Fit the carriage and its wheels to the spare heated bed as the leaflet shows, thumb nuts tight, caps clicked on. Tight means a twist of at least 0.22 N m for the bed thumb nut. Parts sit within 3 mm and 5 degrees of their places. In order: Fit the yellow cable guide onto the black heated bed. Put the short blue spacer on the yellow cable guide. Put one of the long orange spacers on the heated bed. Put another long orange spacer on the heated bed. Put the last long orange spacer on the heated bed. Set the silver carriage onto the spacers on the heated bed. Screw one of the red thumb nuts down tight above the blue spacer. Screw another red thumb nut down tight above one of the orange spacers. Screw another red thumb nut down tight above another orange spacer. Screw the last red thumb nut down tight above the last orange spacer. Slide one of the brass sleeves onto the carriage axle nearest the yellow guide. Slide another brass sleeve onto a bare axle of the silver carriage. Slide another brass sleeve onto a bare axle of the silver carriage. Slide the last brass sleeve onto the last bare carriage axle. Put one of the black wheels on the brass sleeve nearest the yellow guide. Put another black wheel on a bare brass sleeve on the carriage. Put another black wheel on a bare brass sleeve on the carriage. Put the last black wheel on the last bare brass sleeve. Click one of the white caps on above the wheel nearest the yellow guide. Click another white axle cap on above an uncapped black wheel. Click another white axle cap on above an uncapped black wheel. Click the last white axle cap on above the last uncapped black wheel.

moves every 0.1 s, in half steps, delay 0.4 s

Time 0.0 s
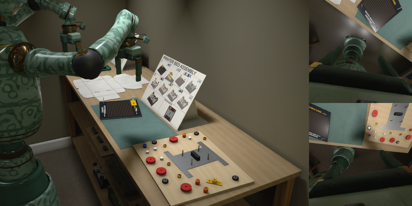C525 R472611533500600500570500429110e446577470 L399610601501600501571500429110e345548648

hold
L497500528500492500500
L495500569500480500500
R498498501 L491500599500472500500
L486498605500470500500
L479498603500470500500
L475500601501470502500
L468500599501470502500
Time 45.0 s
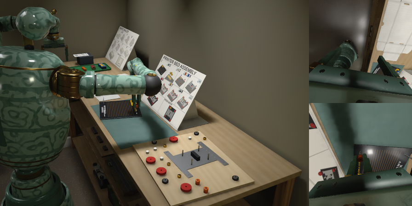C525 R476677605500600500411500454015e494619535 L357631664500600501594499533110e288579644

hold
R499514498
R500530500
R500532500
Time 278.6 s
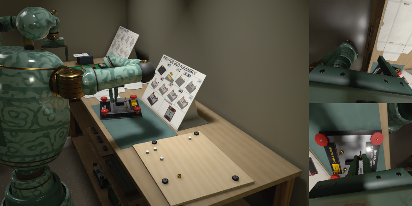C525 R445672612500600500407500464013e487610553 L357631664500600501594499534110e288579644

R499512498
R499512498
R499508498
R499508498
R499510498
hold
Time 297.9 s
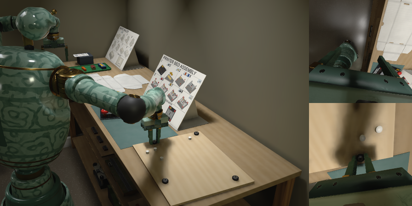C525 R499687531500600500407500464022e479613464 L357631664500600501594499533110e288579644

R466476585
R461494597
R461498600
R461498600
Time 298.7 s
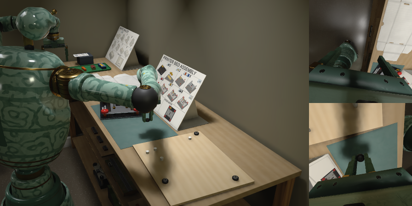C525 R489669556500600499407500464022e493610488 L357631664500600501594500533110e288579644

R461498600e502490612
R461498600
R461500600
R461500600
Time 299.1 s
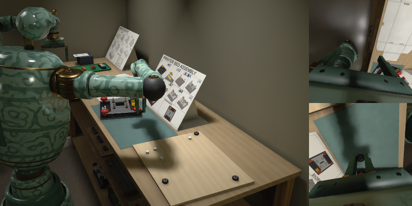C525 R480670578500600499407500464022e497609511 L357631664500600501594500533110e288579644

R461498600
R461498600
R462498599
R464500595
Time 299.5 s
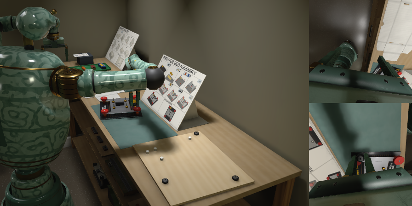C525 R472669600500600499407500464022e495608535 L357631664500600501594500533110e288579644

R466504588
R474512566
R485518541
R495514519
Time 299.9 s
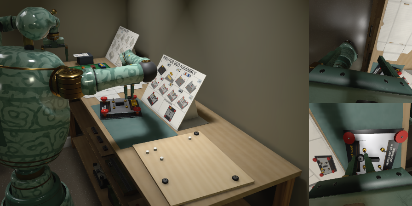C525 R463669621500600499407500464022e486608555 L357631664500600501594500533110e288579644

R499504506
hold
hold
hold
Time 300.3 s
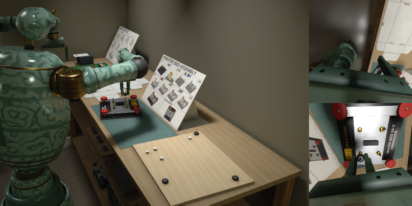C525 R458672633500600500407500464022e479610565 L357631664500600501594499533110e288579644

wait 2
R500506500
R500512500
R500512500
R500508500
R499508498
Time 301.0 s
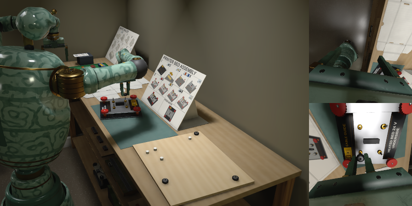C525 R458672634500600500407500464022e479611565 L357631664500600501594499534110e288579644

R499510498
R502508499
R500504500
hold
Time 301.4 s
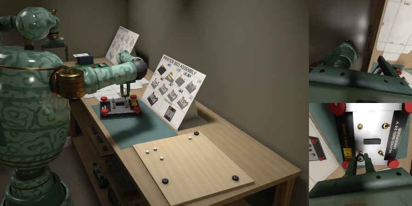C525 R459675634500600500407500464022e479612565 L357631664500600501594499533110e288579644

hold
R500508500
R500516500
R500518500
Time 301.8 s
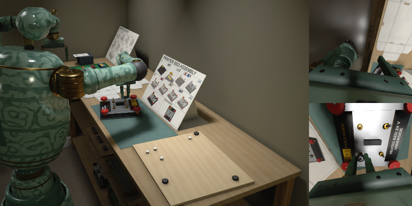C525 R458677634500600500407500464022e479613565 L357631664500600501594499533110e288579644

R500512500
hold
hold
hold
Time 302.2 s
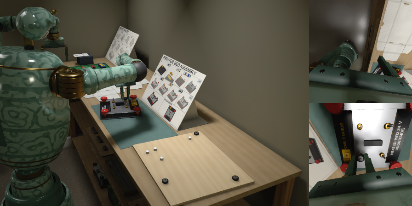C525 R458679634500600500407500464022e478614565 L357631664500600501594499533110e288579644

R500502500500500500514
hold
hold
hold
hold
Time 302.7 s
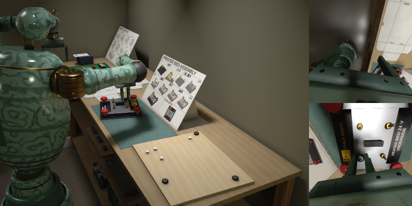C525 R458680634500600500407500464023e478615565 L357631664500600501594499533110e288579644

hold
R502472496
R505450488500500500510
R517456455
R532476419
R539490400
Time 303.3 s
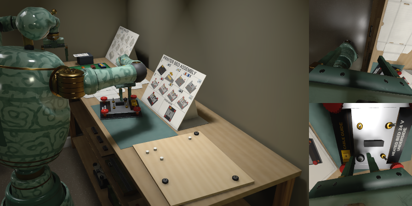C525 R458680634500600500407500464036e479614565 L357631664500600501594499534110e288579644

R541496396
R538500396
R537500394
R537500394
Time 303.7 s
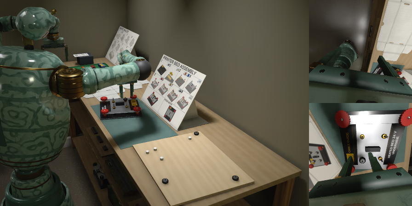C525 R463672622500600501407501464046e488609551 L357631664500600501594499533110e288579644

R537500394
R537500394
R536500393
R534502394
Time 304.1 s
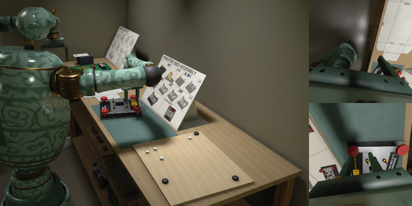C525 R472672600500600501407501464046e496609529 L357631664500600501594499534110e288579644

R534502394
R533500392
R533500392
R532500394
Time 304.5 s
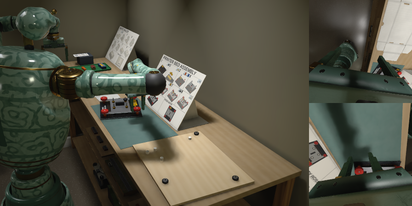C525 R480672577500600501407500464046e497609504 L357631664500600501594499533110e288579644

R530500392500498500500
R530500392
R530500392
R527502392497500500500e429506421
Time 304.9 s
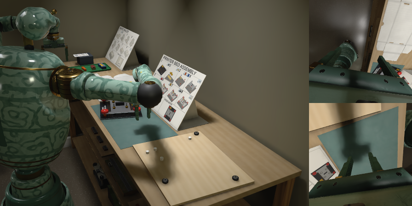C525 R487672555500600501407500464046e489611479 L357631664500600501594499533110e288579644

R527502392e426508429
R527500392
R526500390
R526500390
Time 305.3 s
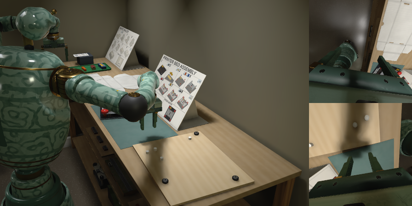C525 R493672532500600501407500463046e475612459 L357631664500600501594499534110e288579644

R526500390e434490461
R525500392e440494469
R523500393e446490475
R522500391e451488481
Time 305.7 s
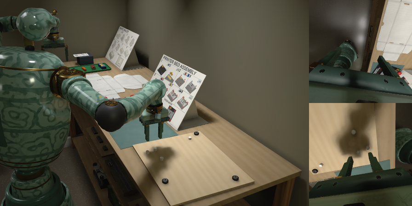C525 R499672508500600501407500463046e458611446 L357631664500600501594499533110e288580644

R523502393e460490486
R519516401e471496490
R514530416e482504494
R509540448e489514496
